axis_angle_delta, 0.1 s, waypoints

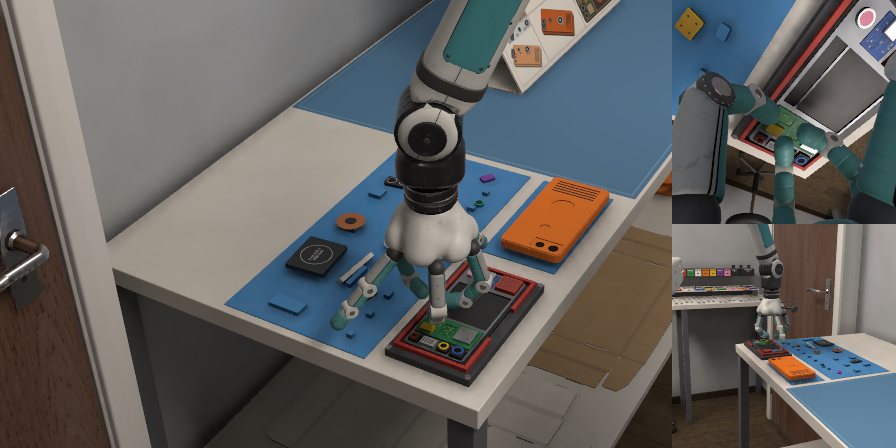R 467 276 38, 1 -2 -100, -99 14 -1, 22, tips 0 -19 133, 112 -36 129, 11 15 133, -11 16 133, -113 -37 129. Base. Camera -211 1068 874, 60 -57 -57, -72 -69 -6

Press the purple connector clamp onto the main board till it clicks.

position: 1.3 -2.5 0.1; rotation: 0.00 0.00 -1.00 23.3; gripper: 2.2; thumb: 0.0 0.1 0.0; index: -0.1 0.0 0.1; middle: -0.1 -0.1 0.0; ring: 0.0 0.0 0.0; little: 0.1 0.0 0.0
base: 0.0 0.0 0.0
